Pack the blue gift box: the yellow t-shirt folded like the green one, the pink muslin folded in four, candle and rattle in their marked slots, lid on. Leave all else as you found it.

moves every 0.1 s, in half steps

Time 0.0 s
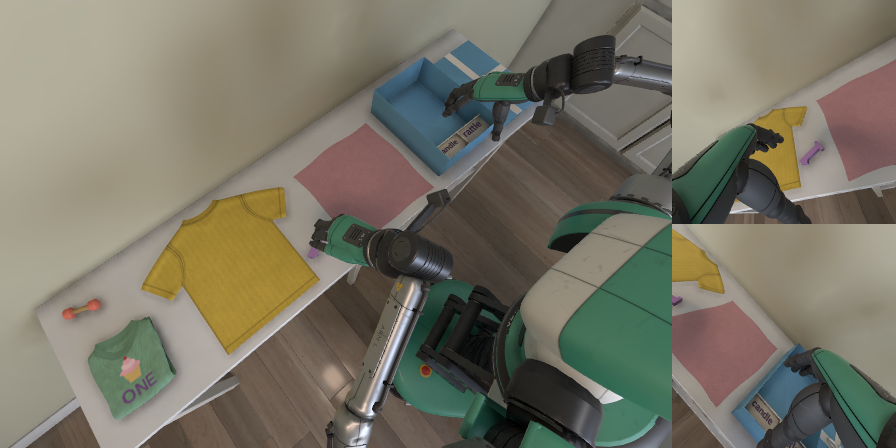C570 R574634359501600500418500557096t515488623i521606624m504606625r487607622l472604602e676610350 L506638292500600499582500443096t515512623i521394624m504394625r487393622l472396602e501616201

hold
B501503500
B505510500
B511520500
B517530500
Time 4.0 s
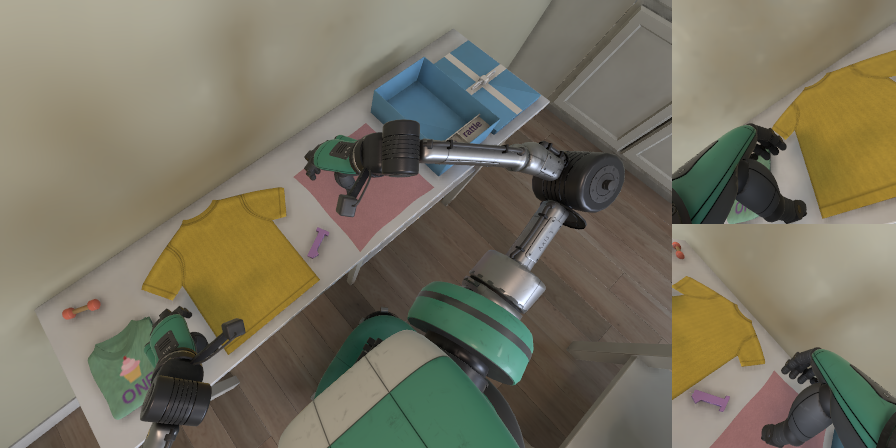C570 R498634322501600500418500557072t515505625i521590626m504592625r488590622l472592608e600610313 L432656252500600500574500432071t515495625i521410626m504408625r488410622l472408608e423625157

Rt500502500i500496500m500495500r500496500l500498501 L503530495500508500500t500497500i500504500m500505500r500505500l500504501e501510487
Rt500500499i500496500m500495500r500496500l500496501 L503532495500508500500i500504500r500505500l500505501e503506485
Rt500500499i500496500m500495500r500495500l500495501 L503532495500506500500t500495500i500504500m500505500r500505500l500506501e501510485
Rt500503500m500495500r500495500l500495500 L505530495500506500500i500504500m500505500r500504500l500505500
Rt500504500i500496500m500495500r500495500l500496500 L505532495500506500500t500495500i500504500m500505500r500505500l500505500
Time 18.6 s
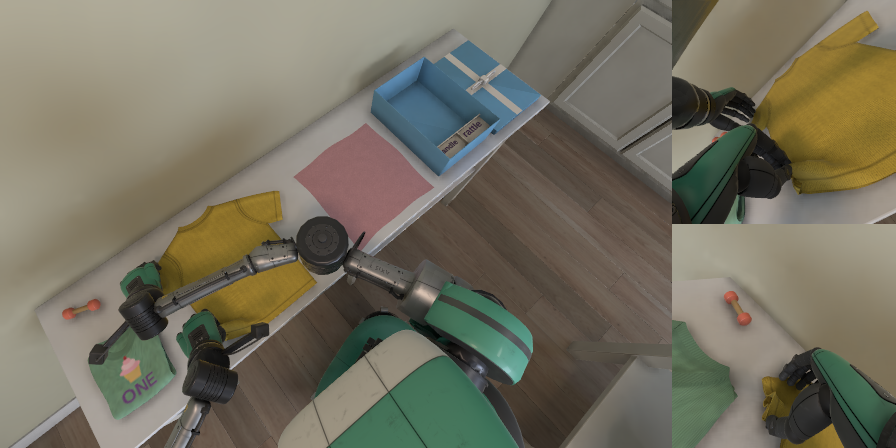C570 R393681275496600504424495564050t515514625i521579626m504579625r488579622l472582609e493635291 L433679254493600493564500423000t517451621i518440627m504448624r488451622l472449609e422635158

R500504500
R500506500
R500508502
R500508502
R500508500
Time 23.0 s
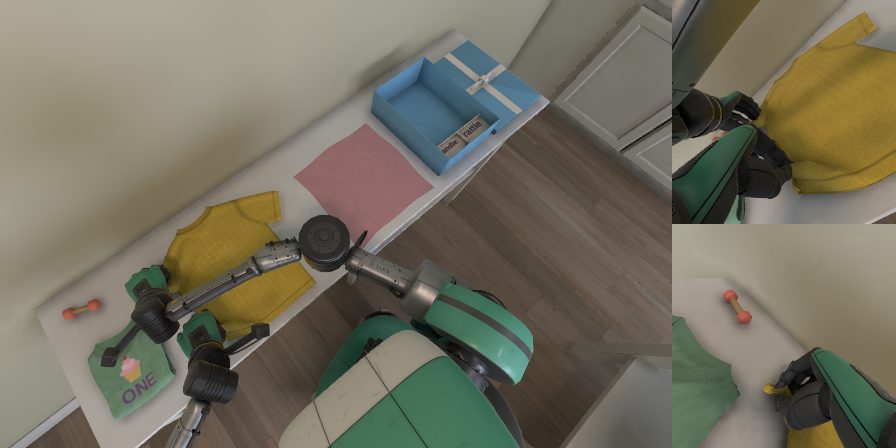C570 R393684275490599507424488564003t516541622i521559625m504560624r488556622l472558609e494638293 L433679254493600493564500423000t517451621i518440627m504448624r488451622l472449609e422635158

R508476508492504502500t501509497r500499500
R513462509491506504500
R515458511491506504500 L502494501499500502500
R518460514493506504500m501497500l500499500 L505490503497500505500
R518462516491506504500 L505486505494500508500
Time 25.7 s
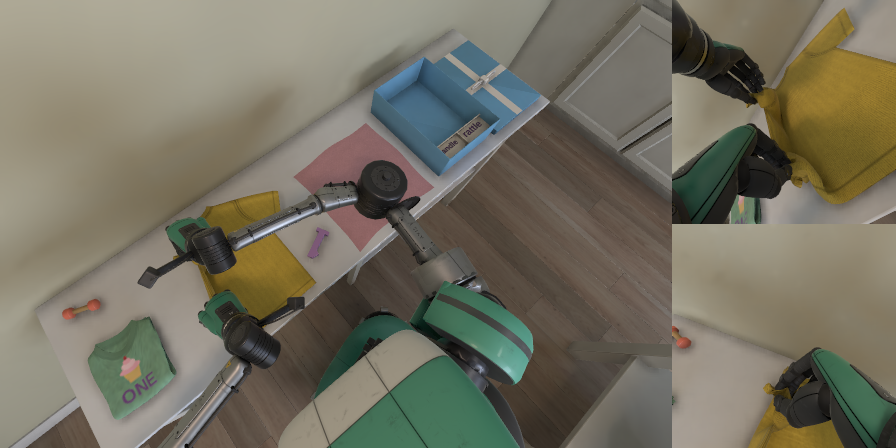C570 R416664295468593480439496579002t515541623i520558626m504558625r488553622l472554609e523637322 L441673260473594478564500423000t517451621i518440627m504448624r488451622l472449609e423628180

R526510522485502516500 L513504509494500508500
R524512523487502515500 L513506509494500508500
R524516523487502515500 L513508509492500510500
R524520523485504516500 L513508509492500510500e510488535
R524520521485504516500 L513508509492500510500e512482534
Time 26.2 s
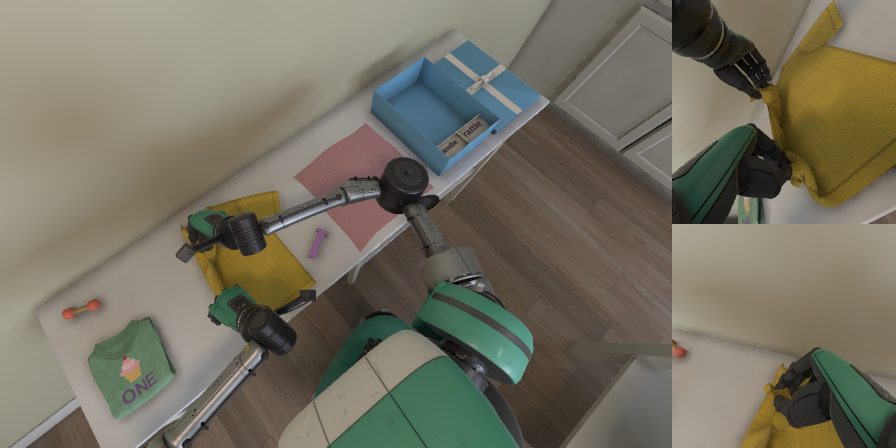C570 R422667300455584470441498581002t515541623i520558626m504558625r488553622l472554609e536644327 L443675263466590472564500423000t517451621i518440627m504448623r488451622l472449609e425626188

R522522521487502515500 L513510509492500510500e514480534
R519522518487502515500 L510510508492500510500e516480531
R516526517487500515500 L510512506492500510500e515480529
R513528513485500516500 L507514504492500510500e515480527
R513530513487500515500 L507514504492500508500e514482525
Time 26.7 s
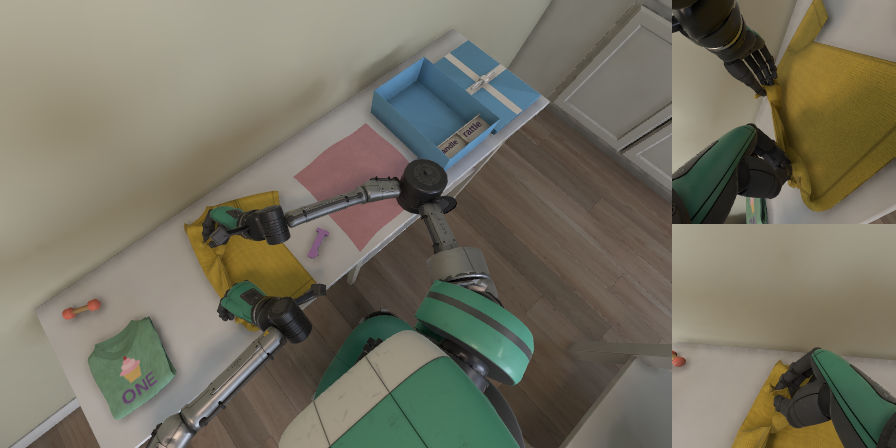C570 R426673304444573461442499582002t515541623i520558626m504558625r488553622l472554609e548649329 L445678264459585466564500423000t517451621i518440627m504448623r488451622l472449609e429621196

R511522512489502513500 L505510503494500508500e513484521
R508512508492500508500 L504506501495500505500e512482516
R504508501
R500502500499500502500
L500500500
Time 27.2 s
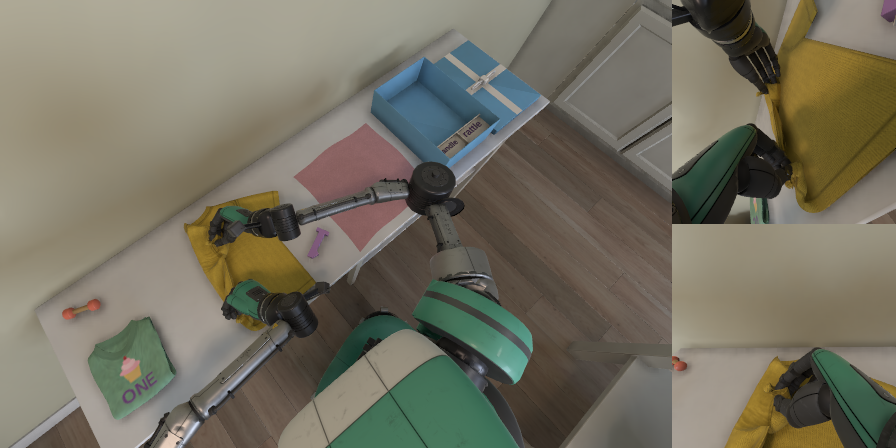C570 R427676306439567457442501582002t515541623i520558626m504558625r488553622l472554609e553652329 L446679265456582463564500423000t517451621i517440627m504448623r488451622l472449609e431618199

hold
hold
R496498499 L499500496
R489498497500502502500 L500500492
R482500494499504504500 L499500488
R480502493497506505500 L499498486
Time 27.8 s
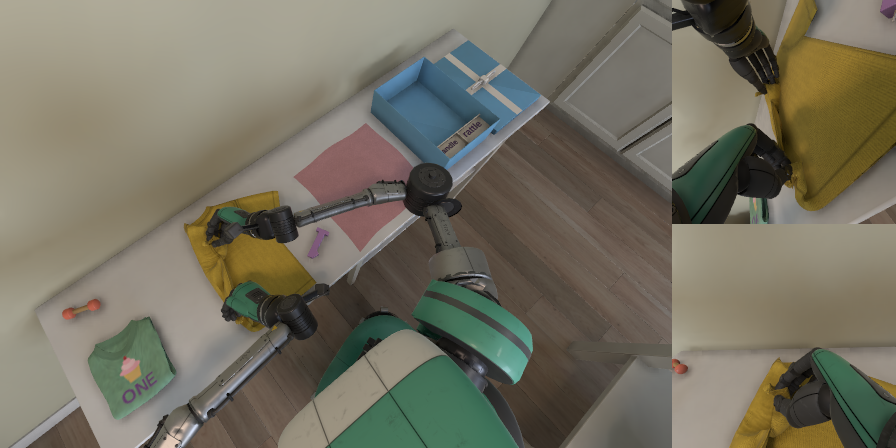C570 R425676305438566458444500583003t515541623i520558626m504558625r488553622l472554609e551653329 L446679263456582463564500423000t517451621i517440627m504448623r488451622l472449609e431618198

R478500493497506505500 L498498484e497492488
R478500493497506505500 L498498484e499484488
R482500494497504505500 L499500488e502480491
R486500495499504504500 L500500492e505480497
Le503484497
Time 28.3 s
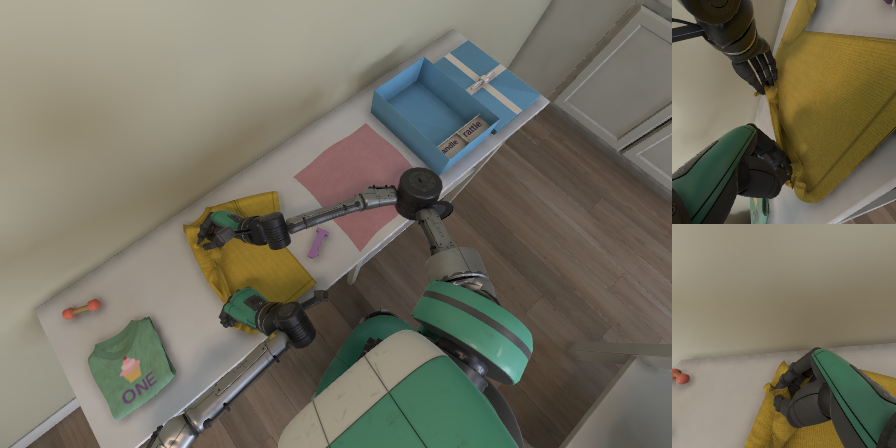C570 R420676304433562459447500585003t515540623i520558626m504558625r488553622l472554609e546655328 L445679260456582463564500423000t517451621i517440627m504448623r488451622l472449609e431615196

hold
L500500498
hold
hold
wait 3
R493492496501498498500 L498496499501500498500
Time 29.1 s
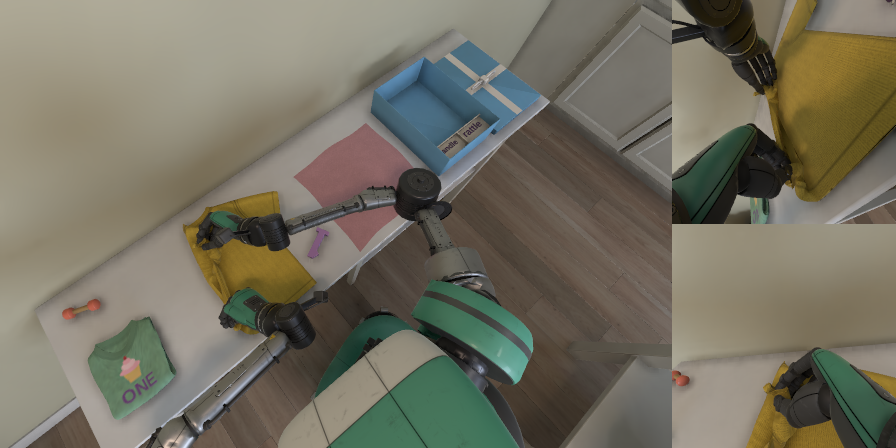C570 R420676303433562459448499585003t515540623i520558626m504558625r488552622l472554609e546655328 L445679260456582463564500423000t517451621i517440627m504448623r488451622l472449609e431614196

R487486489504496493500 L493492498503500497500
R479476482507496488500e460474497 L487490497505500495500
R474472478509496486500e452468495 L485488496506500492500
R472468476510494483500 L483488496506500492500
R471470474510494483500 L483486496506498492500
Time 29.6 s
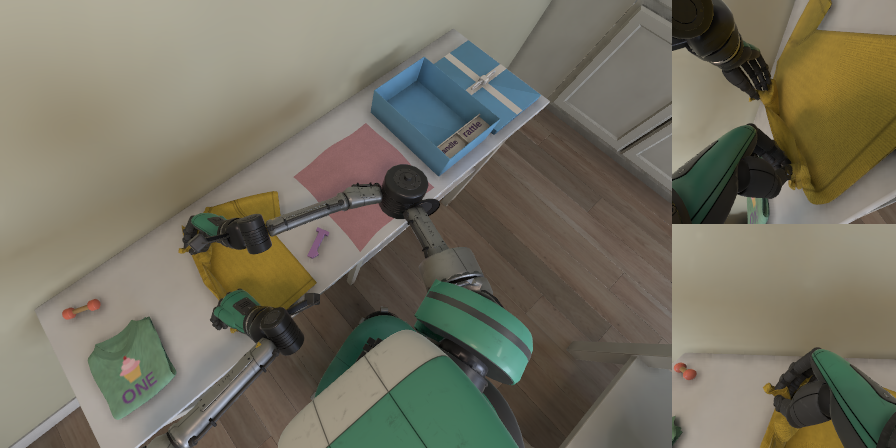C570 R414670299442572461444500583003t515540623i520558626m504558625r488553622l472554609e537650327 L442677259460586467564500423000t517451621i517440627m504448623r488451622l472449609e429614190

R472470476510494483500 L483486496506498492500
R469472475510494483500 L483488496506500492500
R469484473511494485500 L482494492506500492500
R468498469513494485500 L481498490508500492500
R468508469513494485500 L479500489508500492500
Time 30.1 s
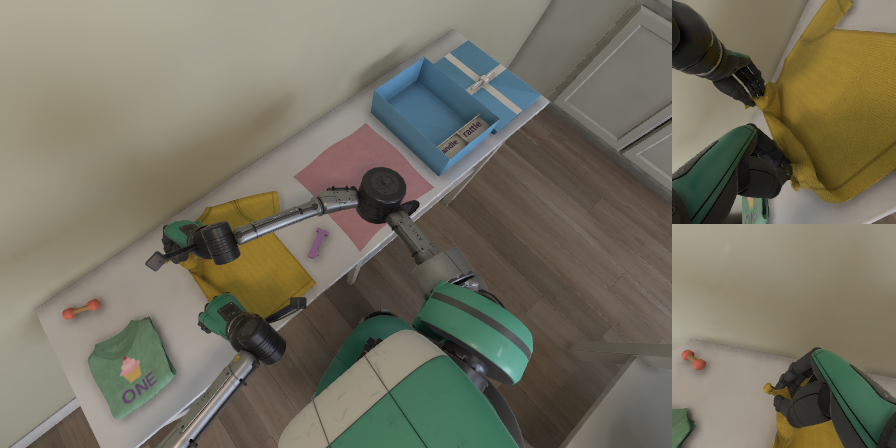C570 R407667292455583466440500580003t515540623i520558626m504558625r488553622l472554609e523644322 L438675258467590473564500423000t517451621i517440627m504448624r488451622l472449609e426615182

R468508469511494485500 L479500489508500492500
R468510469511496487500 L479502489506500492500
R468508471511496487500e453480466 L481502490506500492500
R473506476510496489500 L484500492506500492500
R482504484506496492500 L488498493505500495500
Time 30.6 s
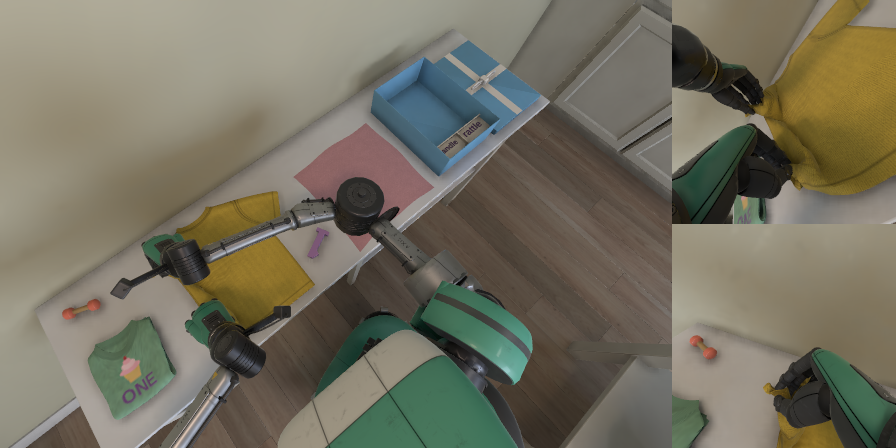C570 R400670286466590472436500577003t515540623i520558626m504558625r488553622l472554609e511640314 L433676256473594478564500423000t517451621i517440627m504448624r488451622l472449609e424618173

R492502492503498495500
L500500500
hold
L500500500
hold
hold
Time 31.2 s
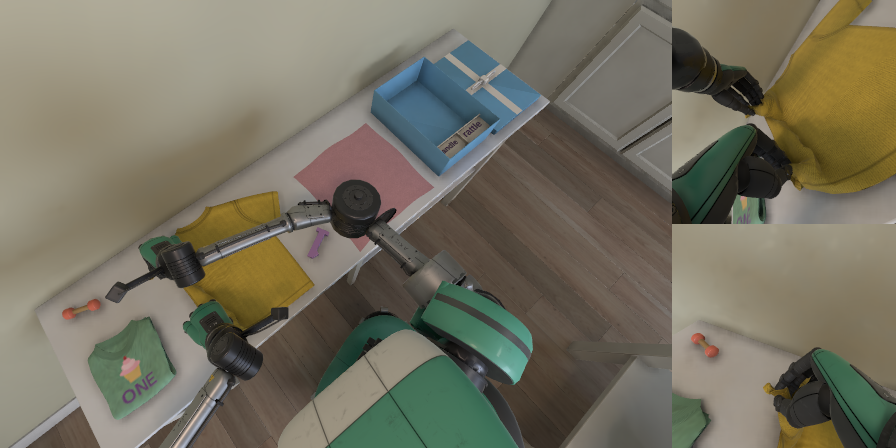C570 R399670285468591473436500577003t515540623i520558626m504558625r488553622l472554609e509640312 L433676256473594478564500423000t517451621i517440627m504448624r488451622l472449609e424618171

R500498498e500486500
Re505466503
R500496500e505448503
Re504444501
Re503442497
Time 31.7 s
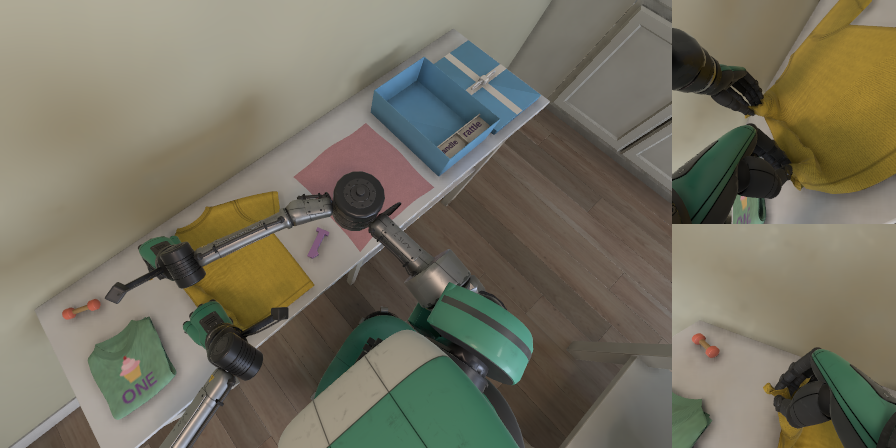C570 R399670285468591473436501577003t515540623i520558626m504558625r488553622l472554609e510631312 L433676256473594478564500423000t517451621i517440627m504448624r488451622l472449609e424618171

R500496500500500502500e505444495
R500496500e503462495
R502498500500500500500
hold
hold
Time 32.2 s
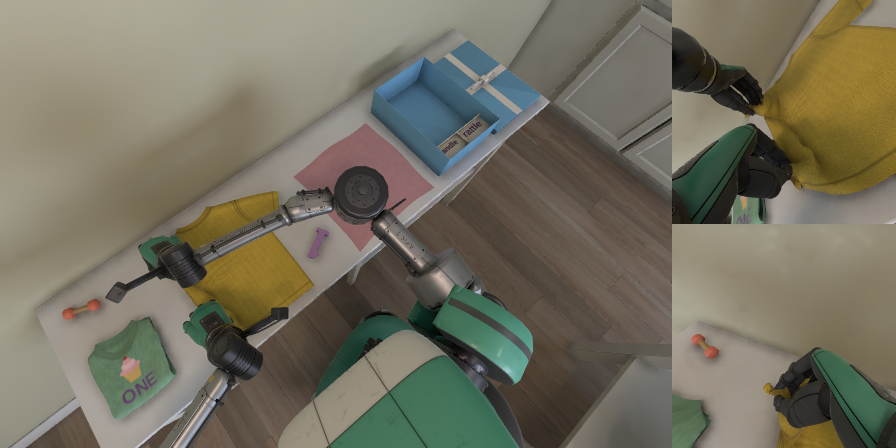C570 R399670285468591473436500577003t515540623i520558626m504558625r488553622l472554609e510623311 L433676256473594478564500423000t517451621i517440627m504448624r488451622l472449609e424618171

R500498500
hold
R503498503499500502500 L502498501
R508496508495500505500 L505498503499500502500
R514494517492502510500 L508496506495500505500
